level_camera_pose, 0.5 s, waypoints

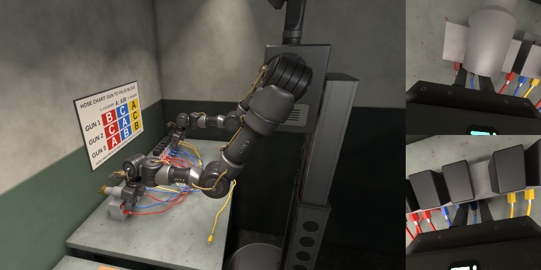R -194 616 1233, -30 95 7, 21 0 98, 25. L -310 615 701, -25 97 6, 21 0 98, 25. Base. Camera 1512, -1 39 92, 100 2 0
R451654558470595507521500598025 L423654425475597506521500598025 B500500500

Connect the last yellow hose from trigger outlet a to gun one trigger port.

R456648559470595508531501595025 L427649424474597505511498599025
